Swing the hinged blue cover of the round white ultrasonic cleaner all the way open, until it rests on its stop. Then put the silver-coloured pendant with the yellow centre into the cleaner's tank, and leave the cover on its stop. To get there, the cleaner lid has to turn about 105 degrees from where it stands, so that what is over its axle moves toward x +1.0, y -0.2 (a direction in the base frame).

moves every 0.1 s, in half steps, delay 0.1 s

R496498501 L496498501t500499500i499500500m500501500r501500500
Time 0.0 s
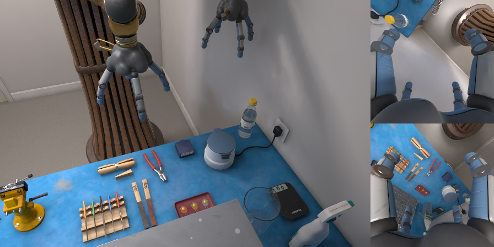C546 R459632414500600500594500534195t500390679i609500679m500609679r391500679e441601509 L547630503500600500406500466195t500610679i610500679m500390679r390500679e454548457

R492502501 L494504490496494501500t500494500i494500500m500506500r506500500
R486508497e503492497 L493514471493486503500t500488500i488500500m500512500r512500500
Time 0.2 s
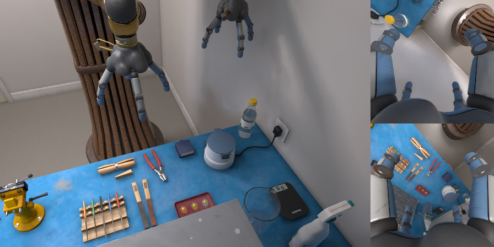C546 R459632414500600500594500534195t500390679i609500679m500609679r391500679e441602509 L547631502500600499407499464195t500608679i608500679m500392679r392500679e454548457

R481512495e507486502 L491520456490480506500t500489500i488500500m500512500r512500500
R476514494e508482503 L490522448486474508500t500491500i489500500m500511500r511500500
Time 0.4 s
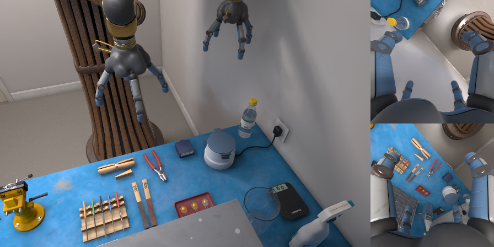C546 R457634413500600500594500534195t500390679i609500679m500609679r391500679e442600510 L546633497497600495410496457178t500599679i599500679m500401679r401500679e454548458

R474518493e510478503 L490524448484470509500t500494500i489500500m500511500r511500500
R472520494e510478503 L492522452484470509500t500495500i489500500m500511500r511500500
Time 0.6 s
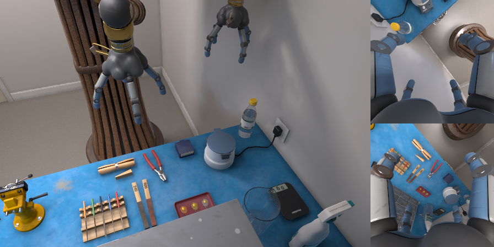C546 R455636412500600500594500534195t500390679i609500679m500609679r391500679e443598511 L545636491495599489416490447168t500595679i593500679m500407679r407500679e455547458

R469520493e509478501 L491520456484472509500t500495500i489500500m500511500r511500500
R468522491e508478499 L490520459482470509500t500493500i489500500m500511500r511500500
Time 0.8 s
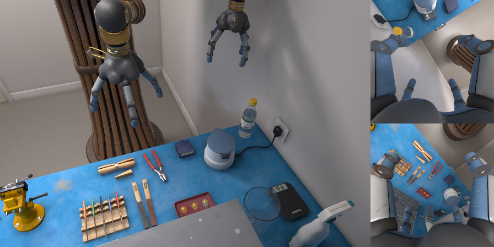C546 R452639411500600500594500534195t500390679i609500679m500609679r391500679e444596512 L544639485493598483423484439158t500592679i586500679m500414679r414500679e456546458

R467522492e507478497 L490520459482470509500t500492500i489500500m500511500r511500500
R467524492e507478495 L492518458484470509500t500491500i488500500m500512500r512500500
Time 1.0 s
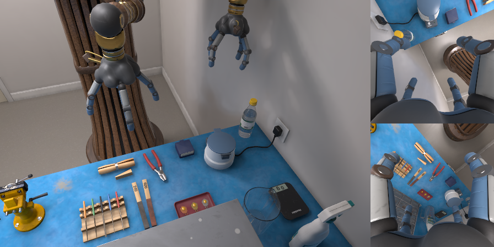C546 R448642410500600500594500535195t500390679i609500679m500609679r391500679e445593512 L544641480492597475431477431147t500587679i580500679m500420679r420500679e457544458

R466524490e507476491 L493518460483470507500t500491500i488500500m500512500r512500500
R466526490e504486488 L492518462483470507500t500491500i490500500m500511500r511500500
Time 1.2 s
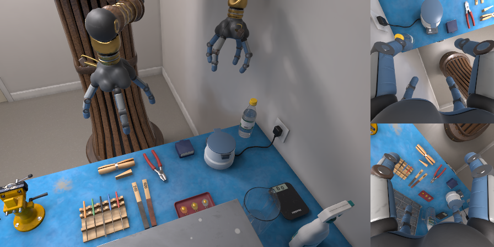C546 R445645409500600500594500534195t500390679i609500679m500609679r391500679e446591512 L543644475492595469441470425134t500581679i573500679m500427679r427500679e458543458

R464526491 L490518463484470509500t500491500i495500500m500505500r505500500
R464524491 L491518461482470509500t500491500i496500500m500504500r504500500
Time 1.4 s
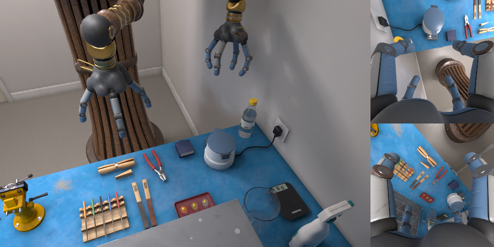C546 R441648407500600500594500534195t500390679i609500679m500609679r391500679e445591511 L543646471493592462451464421123t500576679i568500679m500433679r433500679e459542458

R464524491 L491520461482470509500t500491500
R464526491 L492520462484470509500t500498499i493500499m500507499r507500499
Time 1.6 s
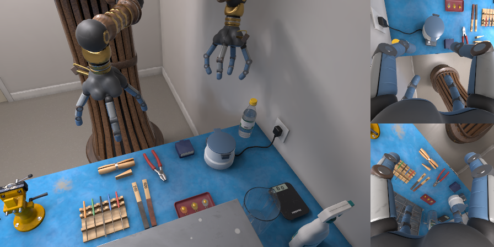C546 R438651406500600500594500534195t500390679i609500679m500609679r391500679e444593510 L542648466494589456462457418117t500570679i567500679m500434679r434500679e460541458

R466526490 L491518461483470507500t500490499i481500497m500518497r518500497e503490501
R468524489 L490518459483470507500t500499500i499500500m500501500r501500500
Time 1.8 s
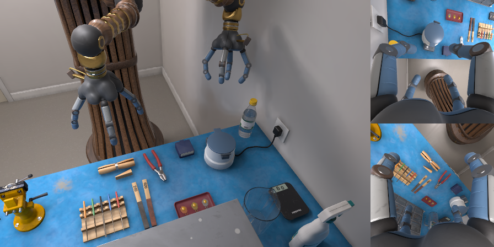C546 R434654405500600500594500534195t500390679i609500679m500609679r391500679e443595508 L542651461497586450473451417109t500568679i560500678m500440678r440500678e460540459

R468522491 L487520458484470509500t500498501i505500501m500495501r495500501
R468522491e493510481 L487522456484470509500t500502500
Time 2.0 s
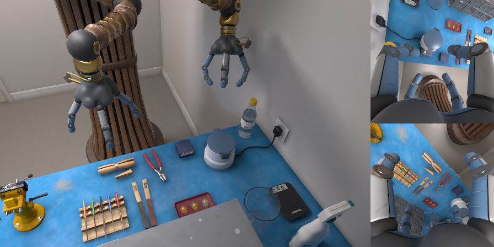C546 R431657404500600500594500534195t500390679i609500679m500609679r391500679e442597507 L541653456500583445485445418106t500566679i560500679m500440679r440500679e460539459

R471520492 L489524451484470509500
R474518493 L488526449484470509500m500498500r498500500
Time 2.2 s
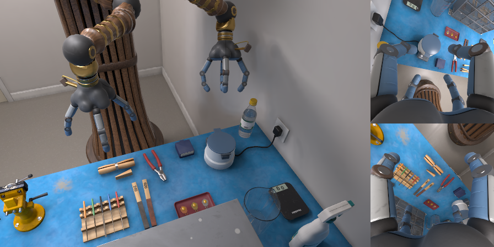C546 R428659402500600500594500534195t500390679i609500679m500609679r391500679e442598506 L540656450504580440497440420111t500566679i565500679m500435679r436500679e459539459

R476516494 L488524449485474506500
R479512495 L488520453489478504500
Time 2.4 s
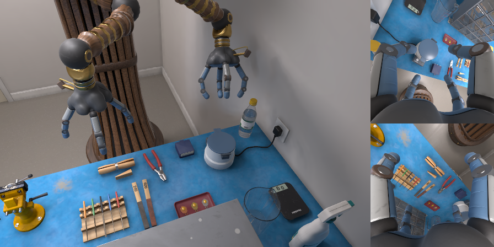C546 R426661402500600500594500534195t500390679i609500679m500609679r391500679e441600505 L539659444508576436507435424112t500566679i565500679m500435679r435500679e458540458

R484508498 L490514470493486503500
L494504490496494501500
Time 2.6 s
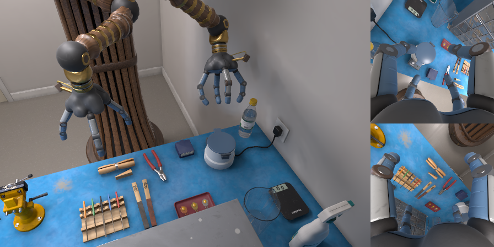C546 R424662401500600500594500534195t500390679i609500679m500609679r391500679e440600504 L538661440511575434513433426112t500566679i565500679m500435679r435500679e456540458

L498498501
L499498503
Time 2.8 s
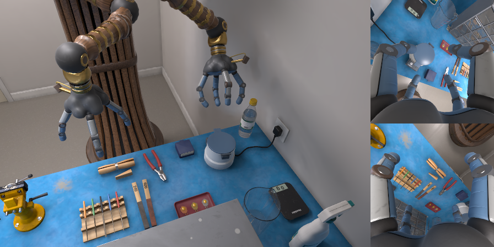C546 R424662401500600500594500534195t500390679i609500679m500609679r391500679e440601504 L538661439511574434513433427112t500566679i565500679m500435679r435500679e456540458

hold
hold
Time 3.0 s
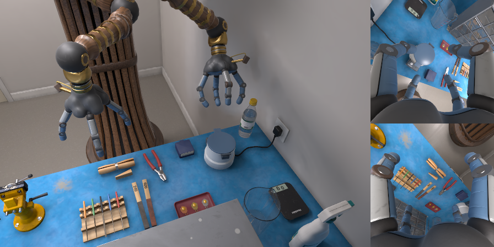C546 R424662401500600500594500534195t500390679i609500679m500609679r391500679e440601504 L539661439511574434513433427112t500566679i565500679m500435679r435500679e456540458

hold
R494498502 L494496502
hold
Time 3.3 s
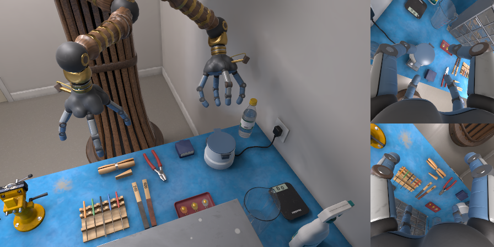C546 R424662401500600500594500534195t500390679i609500679m500609679r391500679e440601504 L539661439511574434513433427112t500566679i565500679m500435679r435500679e456540458

L494496502
R496498501 Le504496500
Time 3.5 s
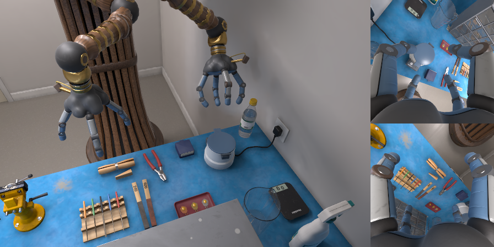C546 R424662401500600500594500534195t500390679i609500679m500609679r391500679e440601504 L538661439511574434513433427112t500566679i565500679m500435679r435500679e456540458

hold
R496500501
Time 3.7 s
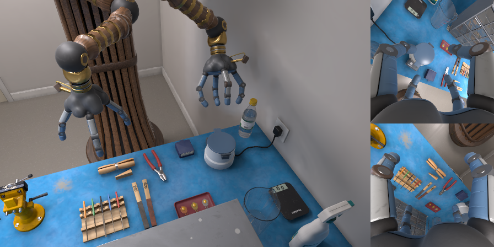C546 R424662401500600500594500534195t500390679i609500679m500609679r391500679e440601504 L538661439511574434513433427112t500566679i565500679m500435679r435500679e457539458

R496510501e500506494 L496508501e502512499
R496524501e502522493 L496522501e502528499
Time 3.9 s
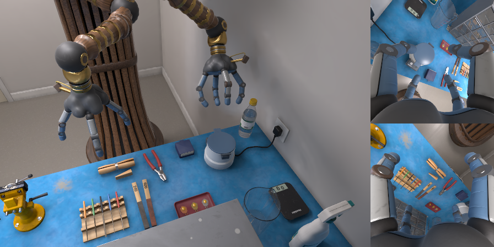C546 R424662401500600500594500534195t500390679i609500679m500609679r391500679e440601504 L538661439511574434513433427112t500566679i565500679m500435679r435500679e457540458

R498538501e499538492 L499538503e500544500
R498548501e497546493 L498548501e502552499
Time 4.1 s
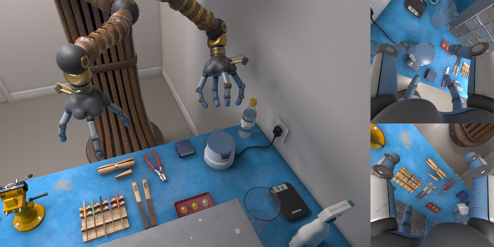C546 R424666401500600500594500534195t500390679i609500679m500609679r391500679e440605504 L538665440511574434513433427112t500566679i565500679m500435679r435500679e457545458

R496550501e495548493 L498550501e504554499
R497546503e498544494 L497546503e502550499
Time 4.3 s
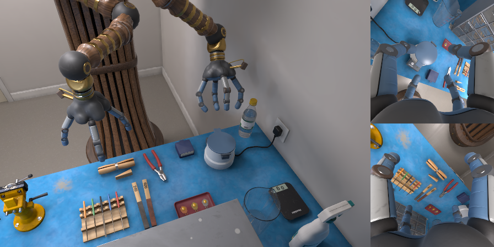C546 R424672401500600500594500534195t500390679i609500679m500609679r391500679e440611504 L538671439511574434513433427112t500566679i565500679m500435679r435500679e457551458

R497538503e500540494 L497538503e500544500
R496538501e499542492 L496538501e500542500
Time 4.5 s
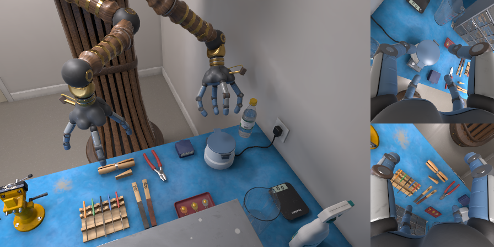C546 R424677401500600500594500534195t500390679i609500679m500609679r391500679e440615504 L538676439511574434513433427112t500566679i565500679m500435679r435500679e457555458

R496538501e499542492 L496536501e500542500
R498530501e501536491 L496528501e498536501
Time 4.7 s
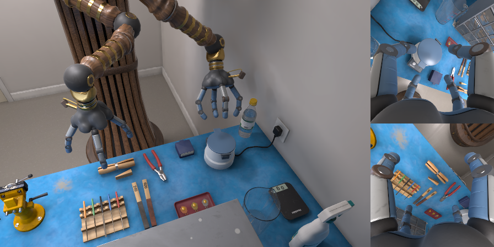C546 R424682401500600500594500534195t500390679i609500679m500609679r391500679e440620504 L538680440511574434513433427112t500566679i565500679m500435679r435500679e457560458

R498514501e501520491 L498514501e500520500
hold
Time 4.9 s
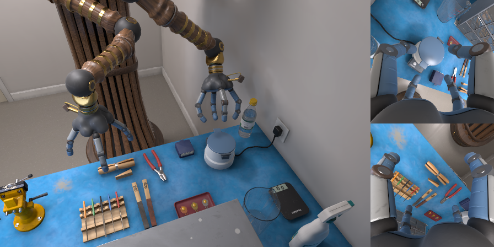C546 R424685401500600500594500534195t500390679i609500679m500609679r391500679e441623504 L538683440511574434513433427112t500566679i565500679m500435679r435500679e456562459

hold
hold
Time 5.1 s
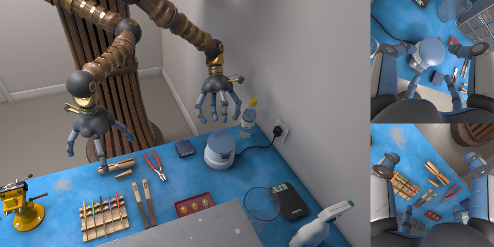C546 R424684401500600500594500534195t500390679i609500679m500609679r391500679e441623504 L538683439511574434513433427112t500566679i565500679m500435679r435500679e457562458

hold
L497518497
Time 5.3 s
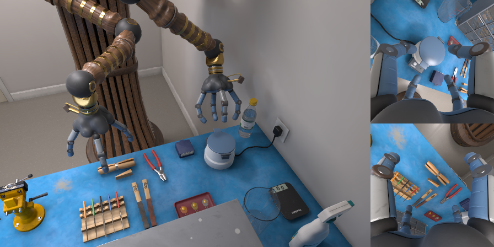C546 R424685401500600500594500534195t500390679i609500679m500609679r391500679e440623504 L538683440511574434513433427112t500566679i565500679m500435679r435500679e457562459

L496538491e486552493
L497546486e476572493
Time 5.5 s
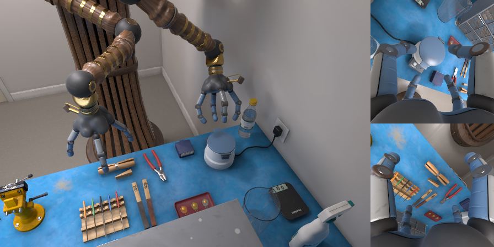C546 R424685401500600500594500534195t500390679i609500679m500609679r391500679e440623504 L538686439511574434513433427112t500566679i565500679m500435679r435500679e456567458

L497542482499498498500
L499528477
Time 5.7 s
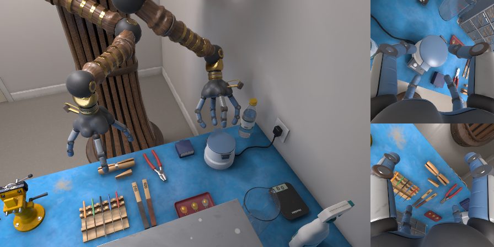C546 R424685401500600500594500534195t500390679i609500679m500609679r391500679e441623504 L538692437511575434513433427112t500566679i565500679m500435679r435500679e454574457

L500512474
L500502474
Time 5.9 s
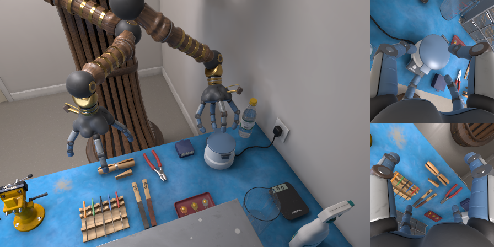C546 R424685401500600500594500534195t500390679i609500679m500609679r391500679e441623504 L538694434512574434513433427112t500566679i565500679m500435679r435500679e453575457

L502494478
L500484485
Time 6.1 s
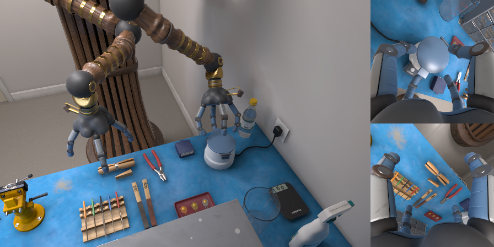C546 R424685401500600500594500534195t500390679i609500679m500609679r391500679e441623504 L539694431512574434514433427112t500566679i565500679m500435679r435500679e453574457

L500474494502500499500
L499464496504500500500
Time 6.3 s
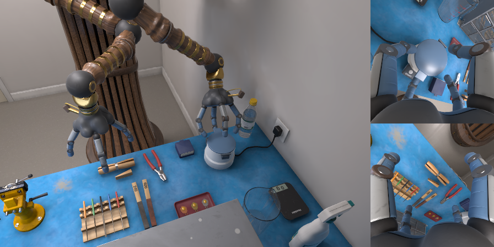C546 R424685401500600500594500534195t500390679i609500679m500609679r391500679e441623504 L539693429512574434514433427112t500566679i565500679m500435679r435500679e452572457

L498454494507500502500
L499440486512500502500
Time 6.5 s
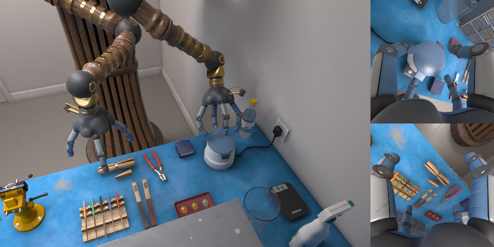C546 R424685401500600500594500534195t500390679i609500679m500609679r391500679e441623504 L539689429512576436514435425112t500566679i565500679m500434679r435500679e451568458

L503428475514500503500
L505424464514500503500e494428511
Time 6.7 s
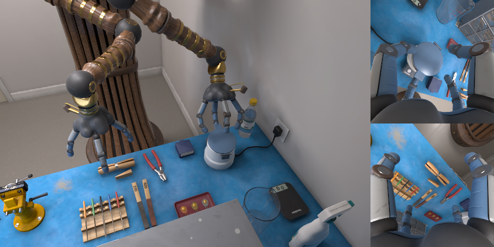C546 R424685401500600500594500534195t500390679i609500679m500609679r391500679e441623504 L540682427511579439514438423112t500566679i565500679m500434679r435500679e449560459

L506426455516500502500e492440512
L508432445516500502500e476480505
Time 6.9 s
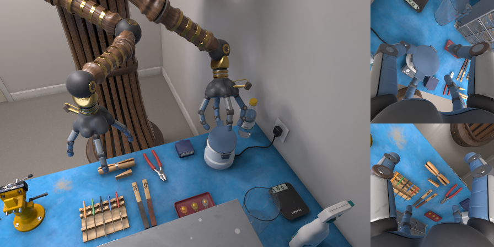C546 R424685401500600500594500534195t500390679i609500679m500609679r391500679e440623504 L540674422510582444515443419112t500566679i565500679m500434679r435500679e448553460

L509442436516500502500e481500501
L509452430513500501500
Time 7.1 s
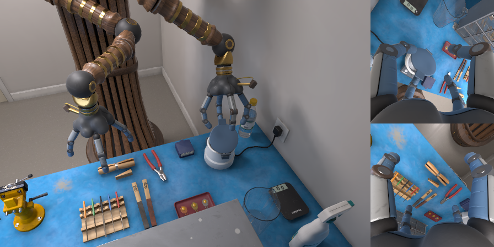C546 R424685401500600500594500534195t500390679i609500679m500609679r391500679e440623504 L542667416509586449516448416112t500566679i565500679m500434679r435500679e446552461

L511460425513500501500
L513472424513500501500
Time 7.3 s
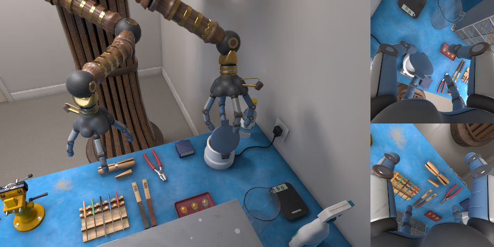C546 R424685401500600500594500534195t500390679i609500679m500609679r391500679e440623504 L543662408508588454516453413112t500566679i565500679m500434679r435500679e447552461

L512480426512500502500
L507490437510500503500e534530493
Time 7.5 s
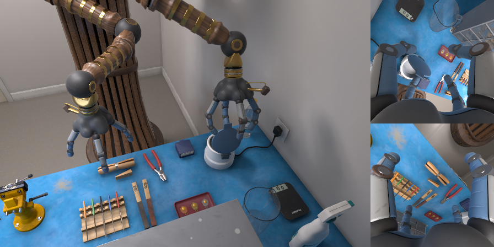C546 R424685401500600500594500534195t500390679i609500679m500609679r391500679e440623504 L545660399508591459517458411112t500566679i565500679m500434679r435500679e449555460

L506498450507500502500e535526495
L504500462504500500500
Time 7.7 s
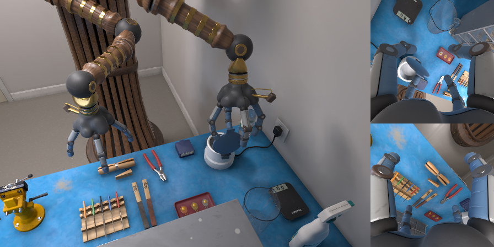C546 R424685401500600500594500534195t500390679i609500679m500609679r391500679e440623504 L546659393507593463517462409112t500566679i565500679m500434679r435500679e452557459

L503500471504500499500
L500500478502500499500
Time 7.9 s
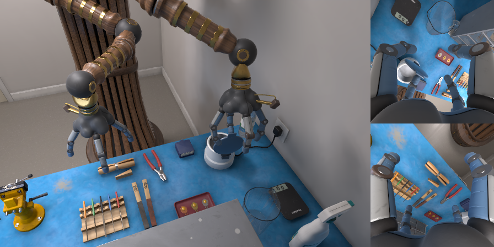C546 R424685401500600500594500534195t500390679i609500679m500609679r391500679e440623504 L547660389506593465517464408112t500566679i565500679m500434679r435500679e454559459

L498500484502500499500
L499500487
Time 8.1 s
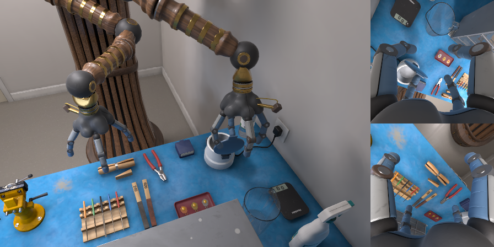C546 R424685401500600500594500534195t500390679i609500679m500609679r391500679e440623504 L547660386507594466517465408112t500566679i565500679m500434679r435500679e455561459

L499500492500500500500
L499500498
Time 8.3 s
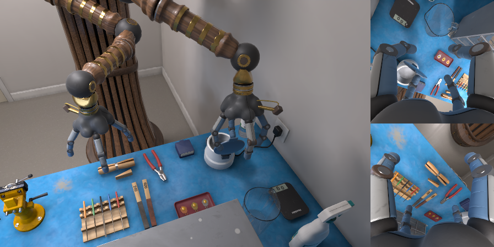C546 R424685401500600500594500534195t500390679i609500679m500609679r391500679e440623504 L547660385507594467517466408112t500566679i565500679m500434679r435500679e456562459

L498498501
hold
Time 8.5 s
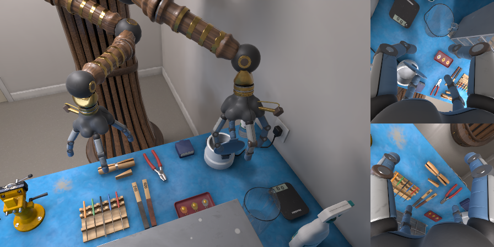C546 R424685401500600500594500534195t500390679i609500679m500609679r391500679e440623504 L548661384506594467517466408113t500566679i565500679m500434679r435500679e456562458

hold
L477492503500500500500t500495500i494500500r506500500
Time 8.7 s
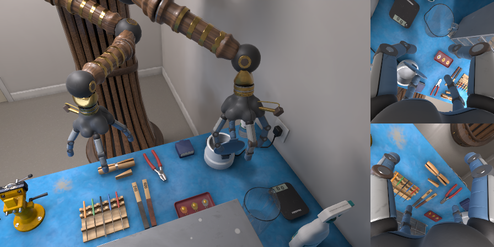C546 R424685401500600500594500534195t500390679i609500679m500609679r391500679e440623504 L548661384506594467517466408113t500566679i565500679m500434679r435500679e456562458

L453488501t500489500i489500500r511500500e472492500
L431504493503500501500t500488500i488500500r512500500e461502500
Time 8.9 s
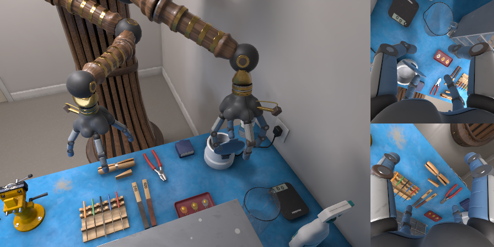C546 R424685401500600500594500534195t500390679i609500679m500609679r391500679e440623504 L543660384506594467517466408108t500562679i561500679m500434679r439500679e452560459

L419528485507498502500t500488500i487500500r512500500e460528497
L428554477509498501500t500488500i487500500r513500500e474548495
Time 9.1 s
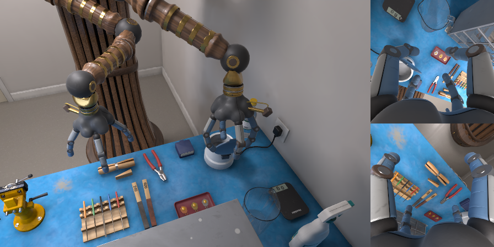C546 R424685401500600500594500534195t500390679i609500679m500609679r391500679e440623504 L534663383506595469518468407100t500554679i553500679m500434679r446500679e446562459

L447572469509498501500t500489500i487500500r513500500e497566493
L469586471509498501500t500489500i487500500r513500500e517576493
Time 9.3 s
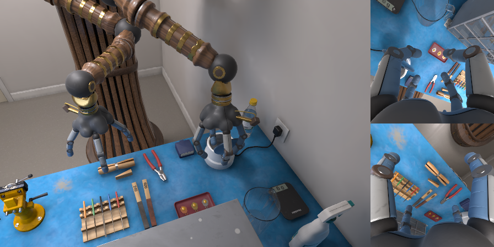C546 R423685401500600500594500534195t500390679i609500679m500609679r391500679e440623504 L528671379506596472519472406093t500546679i546500679m500434679r454500679e445568458

L484592476507498502500t500489500i487500500r513500500e534582493
L488596481505498502500t500489501i487500500r513500500e542584496
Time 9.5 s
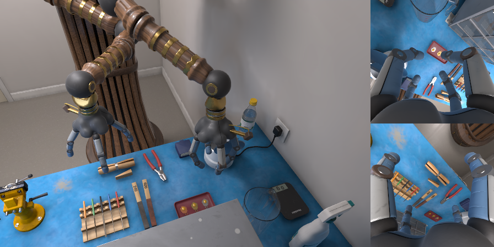C546 R424685401500600500594500534195t500390679i609500679m500609679r391500679e440623504 L527681376505597476520475405086t500540679i538500679m500434679r461500679e447576457

L484592483505500502500t500488500i487500499r513500499e542580503
L480588487504500500500t500488500i486500499r514500499e538580504
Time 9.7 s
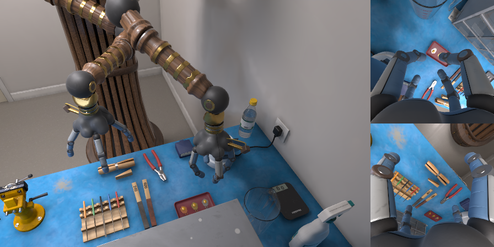C546 R424685401500600500594500534195t500390679i609500679m500609679r391500679e440623504 L525692374505598479520478405079t500533679i531500679m500434679r469500679e451585457

L474580489t500487500i488500500r512500500e528570506
L479562491500498500500t500492500i495500500r505500500e528558506
